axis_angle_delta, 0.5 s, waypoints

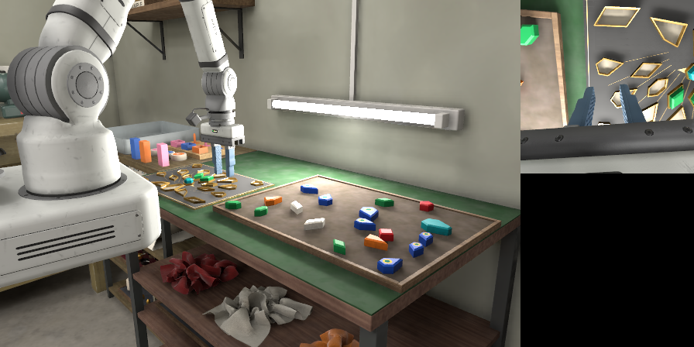R 451 212 68, 0 0 -100, -28 96 0, 32. Base. Camera -53 -733 355, 53 81 -27, 83 -55 -3

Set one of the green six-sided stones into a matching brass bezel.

position: -1.5 -18.8 -0.8; rotation: -0.03 0.01 -1.00 11.8
base: 0.0 0.0 0.0
